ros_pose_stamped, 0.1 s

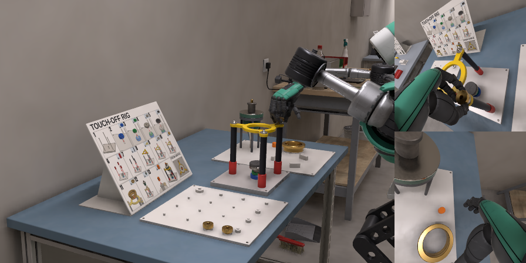R 562 -453 123, -27 18 -95, 78 -53 -33, 96, tips 15 -25 116, 21 119 116, 4 120 117, -12 120 114, -28 115 94. L 470 -78 211, -1 0 -100, -70 -71 0, 16, tips 15 -32 123, 23 -69 126, 0 -57 122, -10 -40 62, -21 -39 55. Base. Camera -88 1592 587, 46 -86 -24, -88 -47 1
right_pose: {position: {x: 0.5616, y: -0.4528, z: 0.1231}, orientation: {x: -0.872, y: -0.461, z: 0.079, w: 0.145}}
right_gripper: {position: 0.0960}
right_thumb: {thumb_x: 0.0152, thumb_y: -0.0249, thumb_z: 0.1156}
right_index: {index_x: 0.0214, index_y: 0.1189, index_z: 0.1160}
right_middle: {middle_x: 0.0037, middle_y: 0.1195, middle_z: 0.1172}
right_ring: {ring_x: -0.0124, ring_y: 0.1195, ring_z: 0.1137}
right_little: {little_x: -0.0280, little_y: 0.1147, little_z: 0.0945}
left_pose: {position: {x: 0.4698, y: -0.0779, z: 0.2108}, orientation: {x: -0.925, y: 0.381, z: 0.004, w: 0.001}}
left_gripper: {position: 0.0158}
left_thumb: {thumb_x: 0.0150, thumb_y: -0.0318, thumb_z: 0.1233}
left_index: {index_x: 0.0225, index_y: -0.0686, index_z: 0.1258}
left_middle: {middle_x: 0.0003, middle_y: -0.0567, middle_z: 0.1221}
left_ring: {ring_x: -0.0099, ring_y: -0.0401, ring_z: 0.0617}
left_little: {little_x: -0.0208, little_y: -0.0393, little_z: 0.0554}
base: {forward: 0.0000, left: 0.0000, turn_left: 0.000}

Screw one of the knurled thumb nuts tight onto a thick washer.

right_pose: {position: {x: 0.5618, y: -0.4526, z: 0.1231}, orientation: {x: -0.872, y: -0.461, z: 0.079, w: 0.145}}
right_thumb: {thumb_x: 0.0148, thumb_y: -0.0254, thumb_z: 0.1153}
right_index: {index_x: 0.0213, index_y: 0.1189, index_z: 0.1160}
right_middle: {middle_x: 0.0038, middle_y: 0.1193, middle_z: 0.1176}
right_ring: {ring_x: -0.0124, ring_y: 0.1196, ring_z: 0.1136}
right_little: {little_x: -0.0287, little_y: 0.1159, little_z: 0.0935}
left_pose: {position: {x: 0.4710, y: -0.0776, z: 0.2116}, orientation: {x: -0.903, y: 0.429, z: 0.004, w: 0.001}}
left_gripper: {position: 0.0008}
left_thumb: {thumb_x: 0.0200, thumb_y: -0.0698, thumb_z: 0.1043}
left_index: {index_x: 0.0205, index_y: -0.0406, index_z: 0.1148}
left_middle: {middle_x: 0.0054, middle_y: -0.0457, middle_z: 0.1171}
left_ring: {ring_x: -0.0099, ring_y: -0.0402, ring_z: 0.0587}
left_little: {little_x: -0.0208, little_y: -0.0393, little_z: 0.0534}
base: {forward: -0.0002, left: 0.0001, turn_left: 0.000}
